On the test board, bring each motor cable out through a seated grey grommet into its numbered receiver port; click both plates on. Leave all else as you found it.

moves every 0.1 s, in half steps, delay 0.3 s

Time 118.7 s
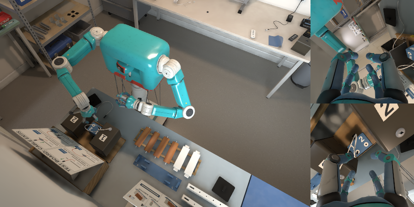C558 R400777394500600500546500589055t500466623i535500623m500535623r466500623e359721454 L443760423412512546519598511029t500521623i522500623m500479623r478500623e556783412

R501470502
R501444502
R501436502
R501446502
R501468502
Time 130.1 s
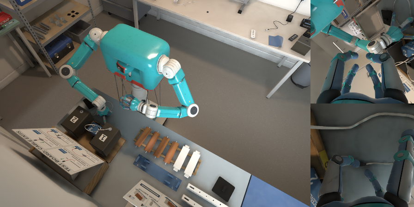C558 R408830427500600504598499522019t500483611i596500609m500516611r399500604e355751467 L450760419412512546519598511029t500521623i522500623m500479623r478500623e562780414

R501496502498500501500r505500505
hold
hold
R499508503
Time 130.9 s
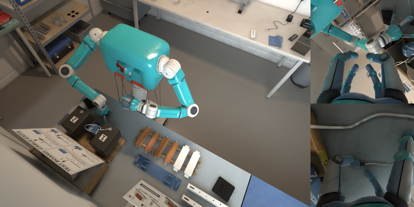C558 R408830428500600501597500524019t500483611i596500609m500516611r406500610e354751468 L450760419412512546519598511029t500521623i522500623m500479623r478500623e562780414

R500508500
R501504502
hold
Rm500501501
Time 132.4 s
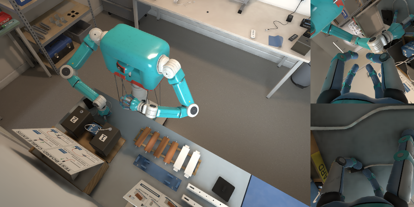C558 R408833428501600500597499524006t500490611i596500609m500510611r407500611e354753469 L450760419412512546519598511029t500521623i522500623m500479623r478500623e562780414

Ri495500504r506500505
Ri495500504r507500505
Ri495500504
Ri495500504
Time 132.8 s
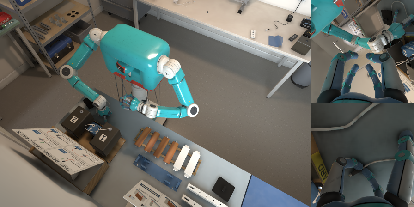C558 R408833428501600500597499524002t500492610i594500611m500508610r407500612e354753469 L450760419412512546519598511029t500521623i522500623m500479623r478500623e562780414

Ri495500504r505500504
hold
hold
R501492502t500505496i495500504m500491494r507500505
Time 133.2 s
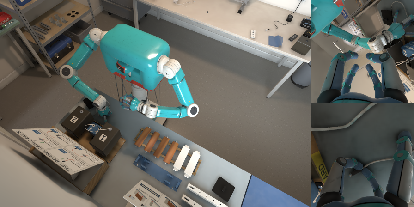C558 R408833428501600500597499524002t500492610i593500612m500508610r408500612e354753469 L450760419412512546519598511029t500521623i522500623m500479623r478500623e562780414

R501482504
R502466506i495500504r506500504
R505454507498500501500t500504498i494500504m500494497r504500503
R501450508488504503500t500502499i496500502m500497498r504500502
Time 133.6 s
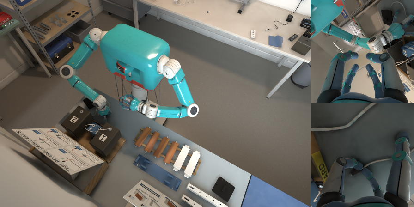C558 R408832429500600500597499524001t500492610i589500615m500507610r413500616e354752469 L450760419412512546519598511029t500521623i522500623m500479623r478500623e562780414

R495454509478508505500i499500500r502500501
R487466505472510505500i499500500m500496498r499500499
R484478502467512505500i497500501r501500500
R482484503465514505500
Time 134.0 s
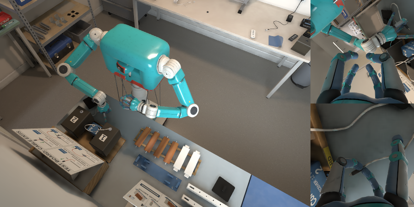C558 R408823430499600495598502522002t500492610i584500618m500508610r417500619e351749470 L450760419412512546519598511029t500521623i522500623m500479623r478500623e562780414

R482484503464514506500 L499498503
R482484503464512506500 L485498510
R482484503464512506500 L473498518
R482484503466512507500 L469498519
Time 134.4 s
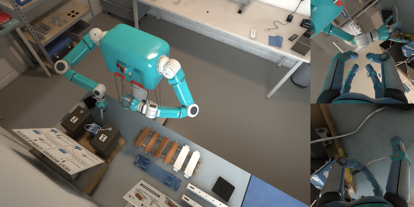C558 R405819430494595471599510511002t500492610i581500619m500508611r418500619e346748476 L450760419412512546519598511029t500521623i522500623m500479623r478500623e562780414

R482484503466514507500 L475498519
R484486502464514506500 L486498512
R484486502464512506500
R481486501464512506500
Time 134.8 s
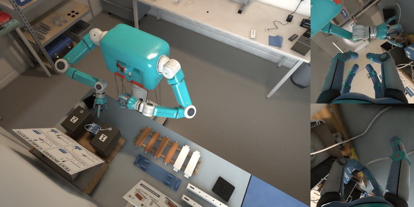C558 R400815429486584448599515498002t500492610i581500619m500508611r419500619e343752483 L444760422412512546519598511029t500521623i522500623m500479623r478500623e558782412

R483486500464512506500
R484486502464514506500
R484486502464514506500
R483488500464512508500
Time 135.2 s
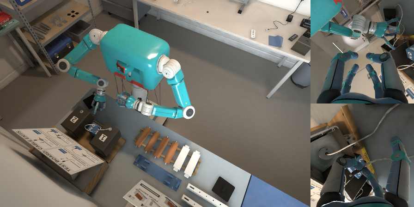C558 R396812429477567430597517484002t500492610i581500619m500508611r419500619e342758490 L443760423412512546519598511029t500521623i522500623m500479623r478500623e556782412

R483488500464512508500e511524517
R483488500464512506500e512522513
R483488500464514506500
R483488500464514506500
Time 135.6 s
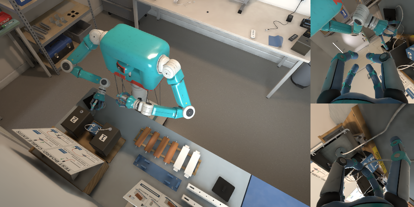C558 R392810429467546418594515470002t500492610i581500619m500508611r419500619e344764496 L443760423412512546519598511029t500521623i522500623m500479623r478500623e556782412

R483488500464512506500
R482488499465512505500
R483490500468512506500
R487492499472510505500
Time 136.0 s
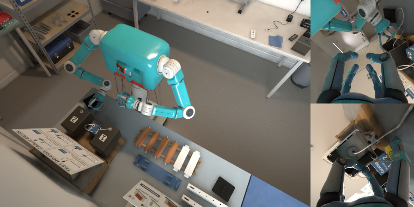C558 R388807428456521412590509457002t500492610i581500619m500508611r419500619e347770499 L443760423412512546519598511029t500521623i522500623m500479623r478500623e556782412

R491494499480508504500
R496494500490504502500
hold
hold
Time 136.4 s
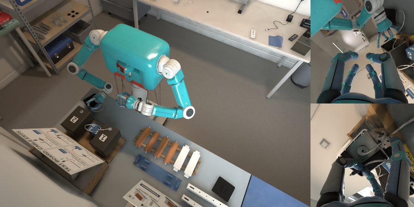C558 R384805428449500414586501449002t500492610i581500619m500508611r419500619e351774501 L443760423412512546519598511029t500521623i522500623m500479623r478500623e556782412

hold
Ri494500503m500496497
Ri493500503
Ri493500503
Ri493500503
Ri493500503
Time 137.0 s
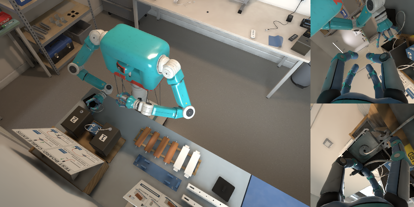C558 R384805428448497415585501448002t500492610i580500619m500508611r419500619e352775501 L443761423412512546519598511029t500521623i522500623m500479623r478500623e556782412

Rt500503498i493500503
Ri493500502
Ri493500502
Ri493500502
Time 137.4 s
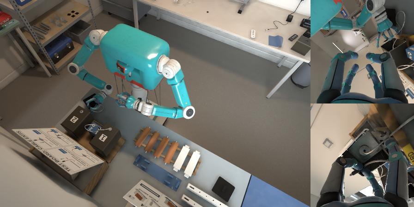C558 R384805428448497415585501448002t500492610i572500623m500507610r419500619e352775501 L443761423412512546519598511029t500521623i522500623m500479623r478500623e556782412

R501498502i493500502
hold
hold
Ri503500499
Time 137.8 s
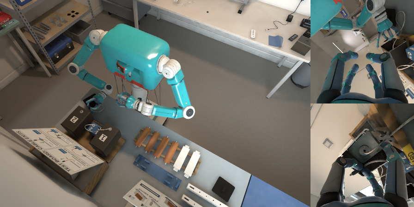C558 R384805428448497415585501448002t500492610i564500626m500507610r419500619e352775501 L443761423412512546519598511029t500521623i522500623m500479623r478500623e556782412

Ri503500499
hold
Ri503500498
hold
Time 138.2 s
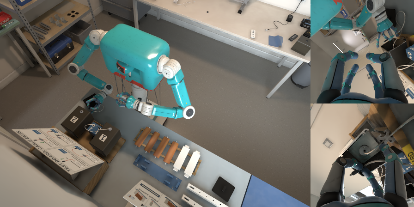C558 R384805428448497415585501448002t500492610i561500626m500507610r419500619e352775501 L443760423412512546519598511029t500521623i522500623m500479623r478500623e556782412

hold
Ri500500499
hold
hold
Ri493500501
